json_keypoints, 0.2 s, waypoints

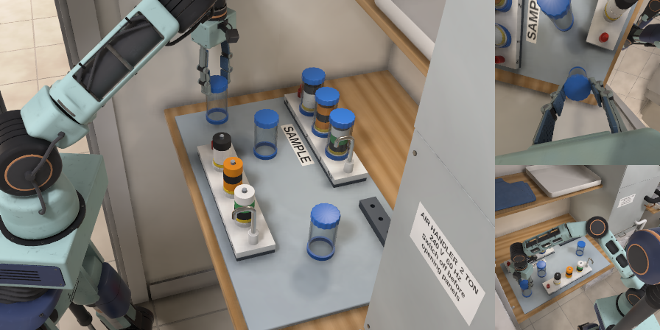R 289 509 147, 0 0 -100, -62 -79 -1, 56. Base. Camera 430 -692 989, -4 73 -68, 100 6 1
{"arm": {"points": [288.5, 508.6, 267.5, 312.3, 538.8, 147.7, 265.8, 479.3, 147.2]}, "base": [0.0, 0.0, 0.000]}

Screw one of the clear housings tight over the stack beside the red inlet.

{"arm": {"points": [293.7, 474.2, 304.1, 308.8, 507.0, 184.2, 279.8, 441.4, 184.1]}, "base": [0.1, -0.2, 0.000]}
